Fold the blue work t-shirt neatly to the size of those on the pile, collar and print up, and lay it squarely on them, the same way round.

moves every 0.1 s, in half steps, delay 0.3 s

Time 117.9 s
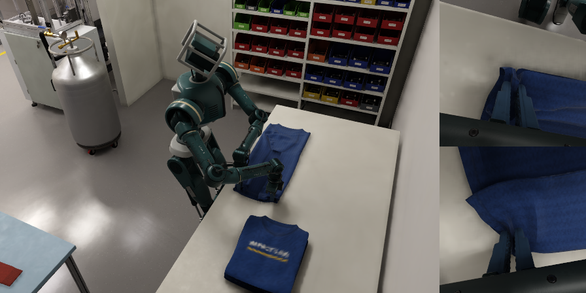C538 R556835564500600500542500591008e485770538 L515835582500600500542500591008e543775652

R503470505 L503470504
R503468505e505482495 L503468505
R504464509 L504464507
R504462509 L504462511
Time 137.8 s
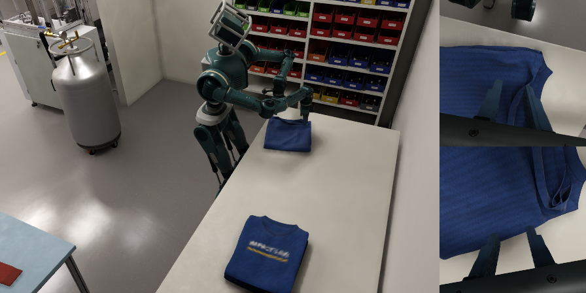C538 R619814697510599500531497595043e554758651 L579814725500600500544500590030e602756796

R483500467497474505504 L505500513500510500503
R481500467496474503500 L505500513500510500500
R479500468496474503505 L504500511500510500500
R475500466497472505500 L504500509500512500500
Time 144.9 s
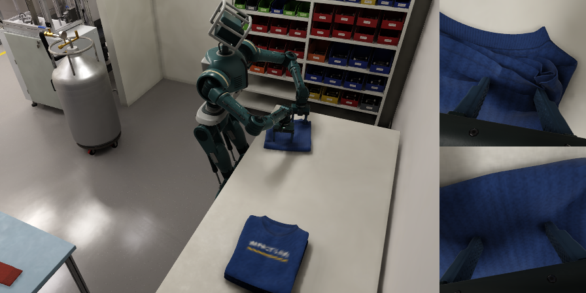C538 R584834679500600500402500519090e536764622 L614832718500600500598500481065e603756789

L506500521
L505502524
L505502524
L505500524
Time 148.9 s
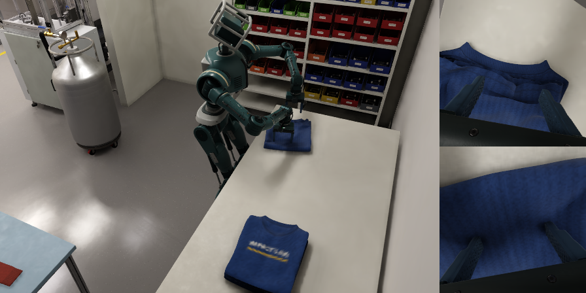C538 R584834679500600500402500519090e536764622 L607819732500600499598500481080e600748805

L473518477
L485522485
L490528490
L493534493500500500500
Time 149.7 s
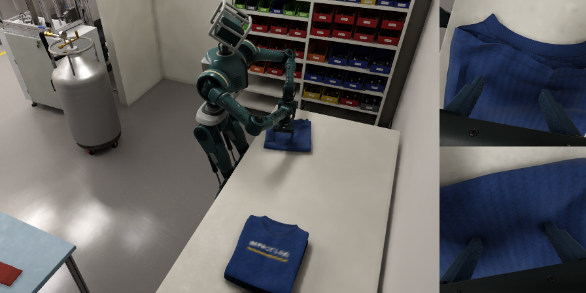C538 R584834679500600500402500519090e536764622 L594827721500600500598500481080e602755794

L502516500
hold
L500500500
hold
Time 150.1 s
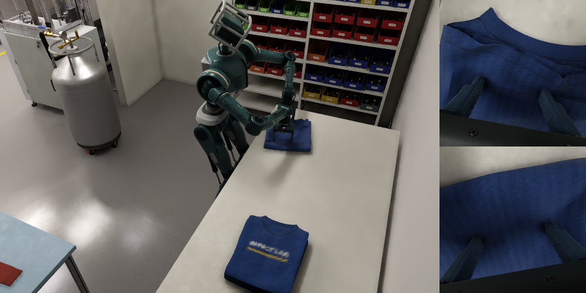C538 R584834679500600500402500519090e536764622 L593834720500600500598500481080e602757792

hold
L500504500
L500506500
hold
R500504500
R496504501 L498504500
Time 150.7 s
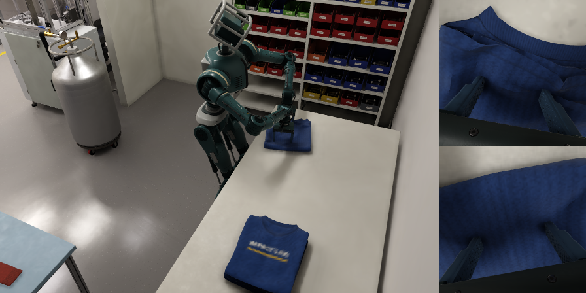C538 R584834679500600500402500519090e536764622 L593834720500600500598500481080e602758792

R492504502500502500500 L494504501500502500500
R488504502 L493502504
R487504505500502500500 L491502504500504500500
R483504506500504500500 L489504504
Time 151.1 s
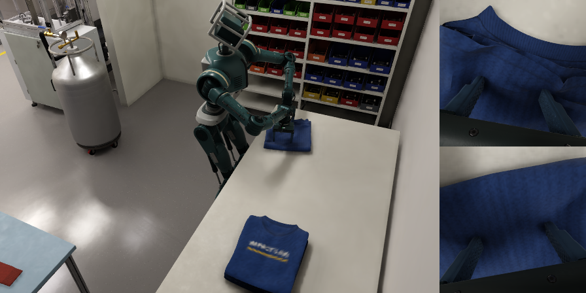C538 R584834679500600500402500519090e536764622 L593835720500600500598500481080e602758792

R480504504 L489504504500504500500
R480504502500504502500 L489502504500504500500
R478504504500506502500 L487502505502506502500
R476504505500506500500 L485504505502506502500
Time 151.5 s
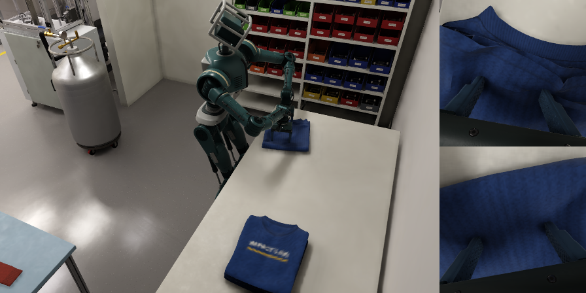C538 R581834680501600500402501522090e535764621 L591835721500600499598500479080e602758792

R475504505500506500500 L482504504500506500500
R475504505 L483502506500506500500
R475504507500506502500 L483502506500506500500
R473504508500506502500 L483504506500506500500
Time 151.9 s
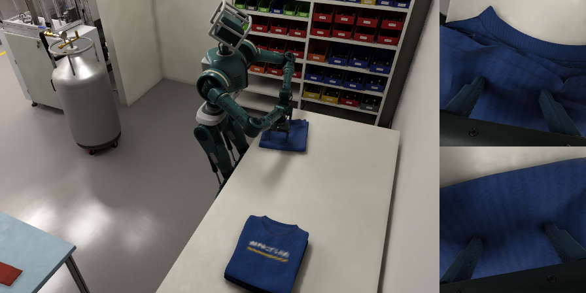C538 R577834680501600500403501525090e533765620 L589835721500600500597500475080e602758793

R473504506500506500500 L482504504500506500500
R473504506500506500500e495500495 L480502504500506502500
R473504508498506500500 L480502504500506502500
R473504508498506502500 L483504506500506500500
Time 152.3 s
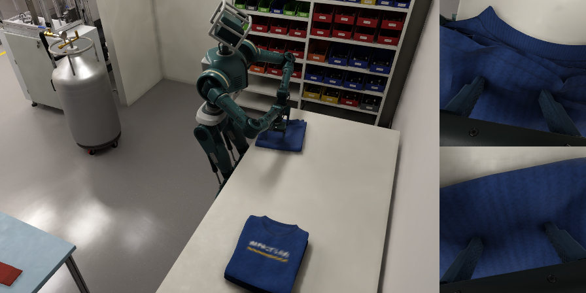C538 R572834682500600500404500529090e531766618 L585835722500600500596499471079e601759793

R473504506500506502500 L482504504500506500500
R475504505500506500500 L482502504500506500500
R475504505500506500500 L482502504502506500500
R476504505500506502500 L484502503502506500500
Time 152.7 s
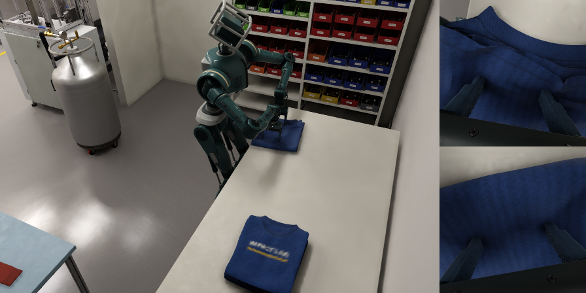C538 R567834683500600500405500532090e530766618 L582835723500600500595500467080e601759793

R476504505500504502500 L486504503
R478504504500504500500 L486504503500504502500
R480504504500504500500 L486502503500506502500
R482504504 L488502502
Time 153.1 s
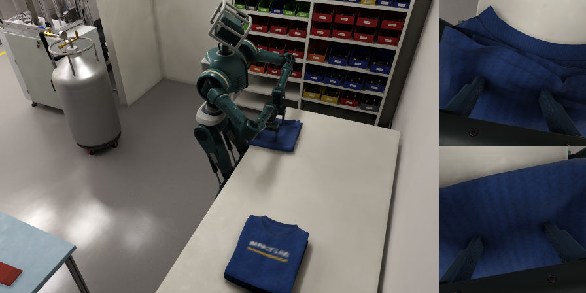C538 R562834684500600500407500537090e529767617 L579835724500600500593500463080e601760793

R484504503498504502500 L490502502500504500500
R486504503 L490502502
R488504502500502500500 L492504502500502500500
R492504502500502500500 L494504501500502500500
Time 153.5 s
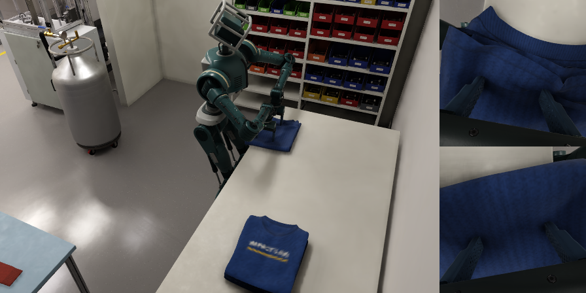C538 R559834685501600500408500539090e527768616 L577835724500600500592500461080e601760792

hold
hold
hold
hold
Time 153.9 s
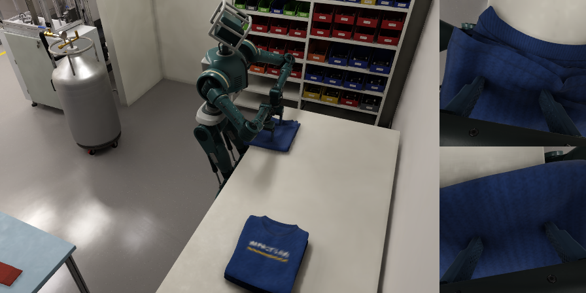C538 R557834686501600500409501541090e527769616 L575835724500600500591500459080e601761792

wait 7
R494504501 L495502503
R492504502 L491502506
R492504502 L489502506
R494504501 L489502506
hold
hold
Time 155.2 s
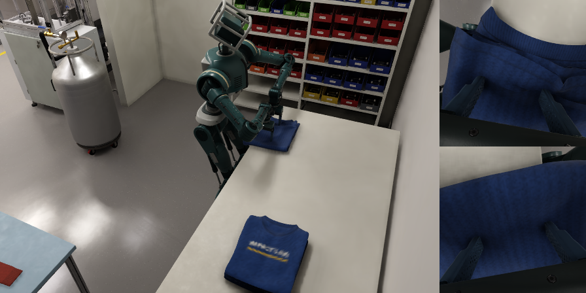C538 R556834686500600500409500541090e527769616 L574835725500600500591500459080e601761793

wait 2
R498496500 L498496500
R498488500 L498486500
R500478500 L500476500e506482499
R500468498 L502468500
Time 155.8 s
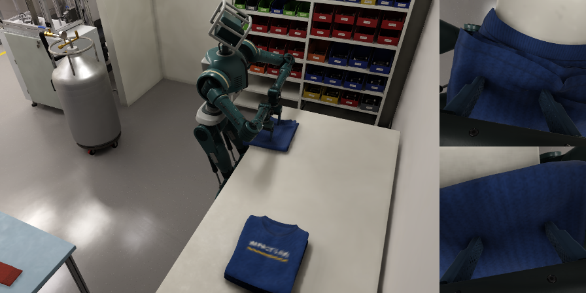C538 R555834686500600500409500541090e527769616 L573835725500600500591500459080e601761793

R500460498 L502460500
R499456496500500500497 L500454500500500500503
R496454489 L500452500
R492454481500502500497 L500454500500502500500
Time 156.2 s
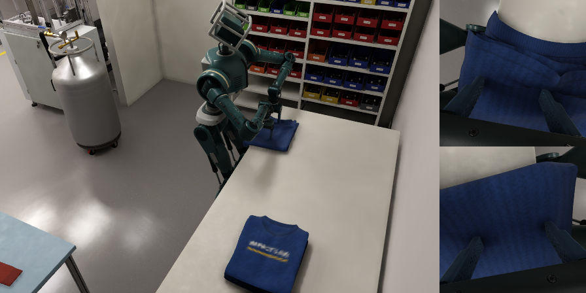C538 R555830686500600500409500541090e527767616 L573830725500600500591500459080e602758793

R492458481 L500460498
R493466485 L500468500
R496482491 L500482500
L500494500500500500503
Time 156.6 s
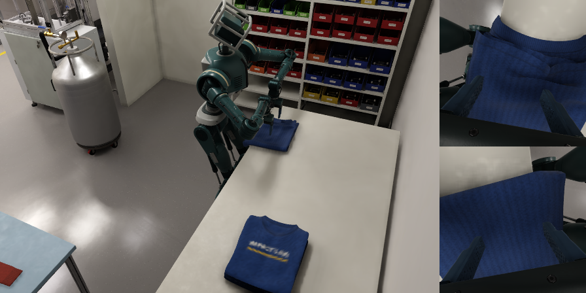C538 R554820684500600500409500541085e527763613 L573820725500600500591500459083e603754794

hold
hold
hold
hold
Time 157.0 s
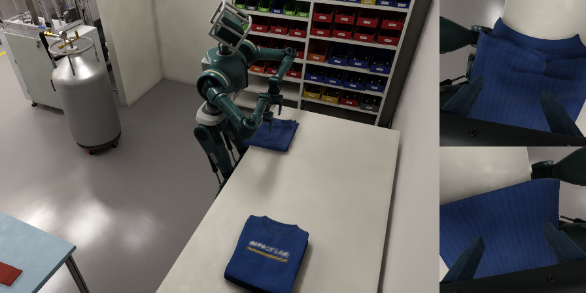C538 R553816682500600500409500542085e526760611 L573816725500600500591500458083e603752794

B497500500
B488500500
B474501500
B460502500
L496498503 B449503499
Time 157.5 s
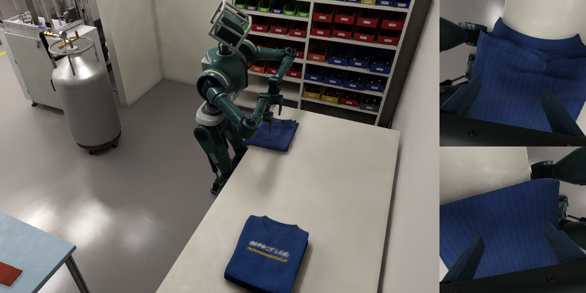C538 R553816682500600500409500542085e525760611 L573816725500600500591500458086e603752794

B442503499
B438503499
B438503500
B440503500
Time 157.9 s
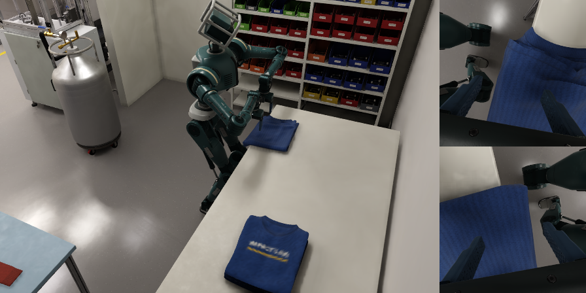C538 R537816690500600500409500542085e512760618 L556816734500600500591500458086e590752801

B445502500
B454502499
B466502499
B479501500
